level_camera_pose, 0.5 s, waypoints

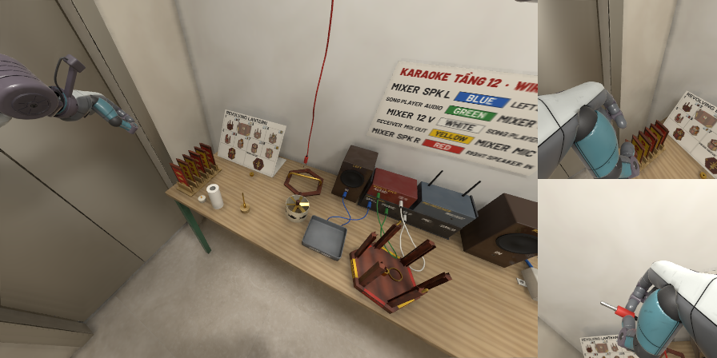R 113 -44 578, -59 63 50, 64 -1 77, 0, tips 25 43 133, 27 70 135, 9 56 78. L -427 284 524, 43 83 36, 65 0 -76, 15, tips 24 -33 133, 26 -83 135, 9 -54 93. Base. Head 0 45. Camera 743, 0 71 71, 100 0 0
R528489395441563550564499577000t500500500i500500500m500500500 L393571381543583536565500424015t500500500i500500500m500500500 B500500500 E500500

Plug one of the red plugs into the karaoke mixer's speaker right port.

R541479388438558552564500577000t504515494i502487492 Li501500500
